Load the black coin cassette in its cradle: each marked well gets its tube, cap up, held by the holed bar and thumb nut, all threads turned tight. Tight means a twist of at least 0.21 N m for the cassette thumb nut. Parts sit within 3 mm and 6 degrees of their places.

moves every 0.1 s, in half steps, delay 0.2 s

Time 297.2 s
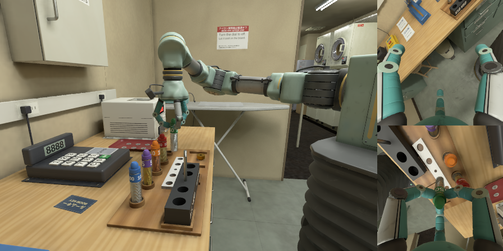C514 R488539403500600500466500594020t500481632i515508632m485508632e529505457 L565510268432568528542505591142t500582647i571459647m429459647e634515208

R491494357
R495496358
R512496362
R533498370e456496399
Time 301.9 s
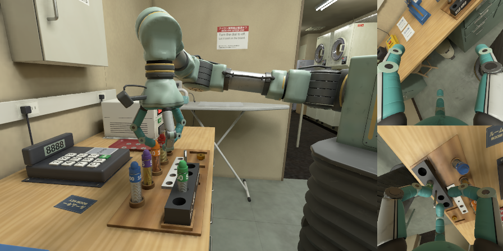C514 R483537357501600500462501592035t500474632i522513632m478513632e509498421 L566510268432568528542505591142t500582647i571459647m429459647e634515208

R449548506
R476538503
R493520501
R500508500499500501500
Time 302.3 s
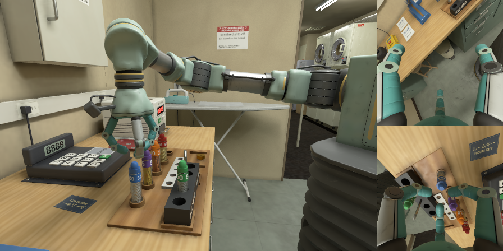C514 R469543359501600501458500591035t500474632i522513632m478513632e507499416 L565510268432568528542505591142t500582647i571459647m429459647e634515208

hold
hold
hold
R503510503
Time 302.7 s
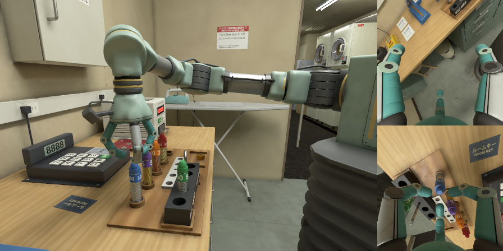C514 R468545358500600500458500591035t500474632i522513632m478513632e507501415 L566510268432568528542505591142t500582647i571459647m429459647e634515208

R503522503
R503542503
R503552500t500505500i497498500m503498500
R503548500t500506500i496498500m504498500
R503534500i496498500m504498500
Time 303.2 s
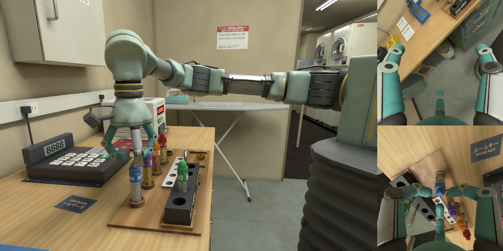C514 R468548359500600500458500591035t500474632i522513632m478513632e507503416 L566510268432568528542505591142t500582647i571459647m429459647e634515208

R501518501t500503500i496498500m504498500
Ri496498500m504498500
Rt500497500i500500501m504498500
Rt500500499i497498498m503499498
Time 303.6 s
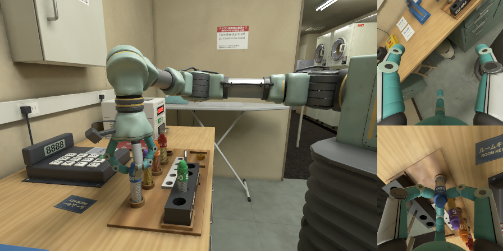C514 R468555358500600500458500591025t500480632i518510632m482510632e507507417 L565510268432568528542505591142t500582647i571459647m429459647e634515208

Rt500505497i492496495m507496495
R501496501t500507497i490495494m508495494
R503482500
R504462502i492496495
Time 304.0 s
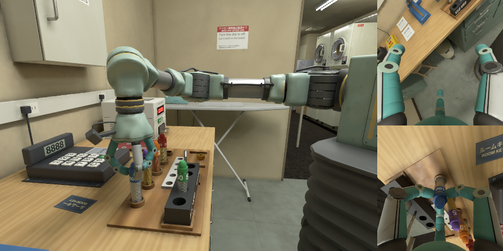C514 R468555359500600500458500591023t500480631i517509632m484509632e507507417 L566510268432568528542505591142t500582647i571459647m429459647e634515208

R514430506i492495495m509496495
R528404515t500506496i490495494m510495494
R561408534t500508496i489494493m511494493
R591430552t500508495i488494492m512494492e525476572
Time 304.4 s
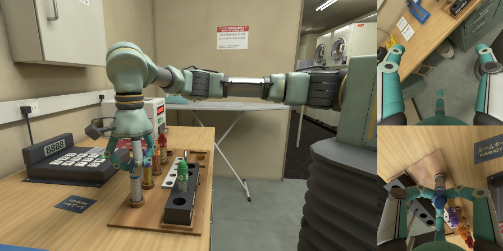C514 R468552359500600500458500591022t500480632i516509632m484509631e507505417 L565510268432568528542504591142t500582647i571459647m429459647e634515208

R619464568e531504591
R627484574500500500500e537518597
R621498571e537522588
R606504560e535516574
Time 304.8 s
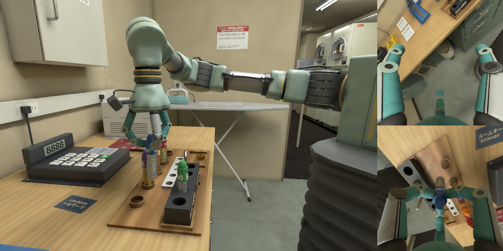C514 R480540365500600500458500591021t500481631i516509632m484509631e510499426 L566510268432568528542505591142t500582647i571459647m429459647e634515208

R575512540
R544516522
hold
R507506502
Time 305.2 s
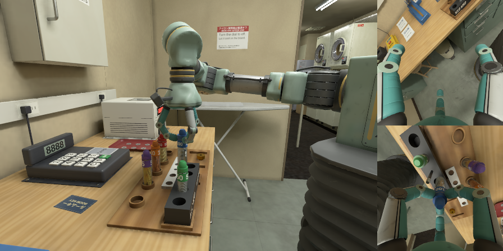C514 R497540375499600500458500591021t500481631i516509632m484509631e516502440 L566510268432568528542505591142t500582647i571459647m429459647e634515208

hold
hold
hold
R501500501
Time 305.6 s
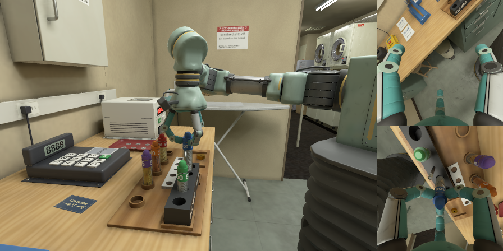C514 R499542376500600500458500591021t500481631i516509632m484509631e517504441 L565510268432568528542505591142t500582647i571459647m429459647e634515208

R500506503500500497500
R500512503
R501518501
R503526500
R503534500
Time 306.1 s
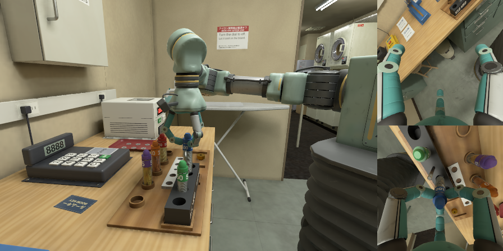C514 R499543376501600500458500591021t500481631i516509632m484509631e517504441 L565510268432568528542505591142t500582647i571459647m429459647e634515208

R503540500
R501540501
R503532500
R503522500
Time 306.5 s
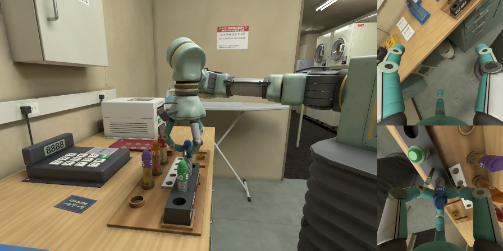C514 R499549376501600500458501591021t500481631i516509632m484509631e517507442 L565510268432568528542505591142t500582647i571459647m429459647e634515208

R503510500
Rm512495493
hold
hold
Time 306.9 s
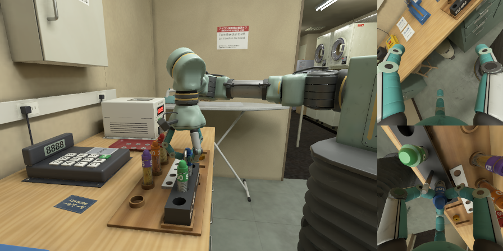C514 R499554376501600500458501591021t500481631i516509632m484509631e518510442 L565510268432568528542505591142t500582647i571459647m429459647e634515208

Rt500504498i494497497m506497497
Rt500500501i499500500m500499500
R501496501t500498500i501501500m499500500
R501492501t500497500i502501500m498501500
R501482501t500496499i503502499m497502499
